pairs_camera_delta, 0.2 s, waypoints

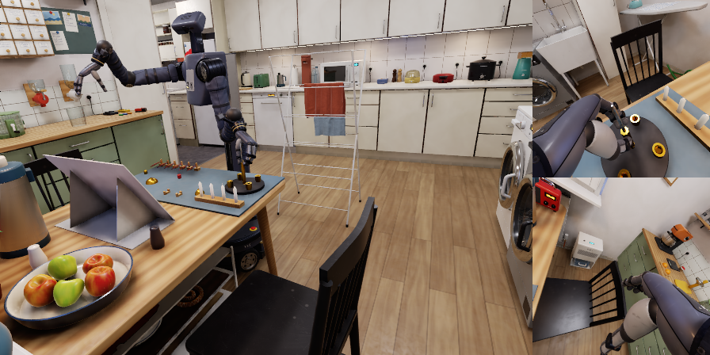R -865 -429 1540, 7 93 36, -84 25 -48, 96, tips 15 -12 123, 21 106 124, 4 106 125, -13 107 122, -28 104 102. L -98 -65 1309, -16 99 4, -81 -15 57, 20, tips 15 -29 124, 24 -63 125, 7 -64 125, -10 -41 66, -21 -39 59. Base. Camera 1270, -7 -93 -35

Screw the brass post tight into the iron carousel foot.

R: position x=+1 y=+0 z=+0 | L: position x=+1 y=+4 z=+1 rotation rx=+0.5 ry=-0.1 rz=-0.1 grip=-8 thumb thumb_x=+0 thumb_y=+0 thumb_z=+0 index index_x=+0 index_y=+8 index_z=+0 middle middle_x=+0 middle_y=+8 middle_z=+0 ring ring_x=+0 ring_y=+0 ring_z=-1 little little_x=+0 little_y=+0 little_z=+0 | base forward=+0 left=+0 turn_left=+0.0
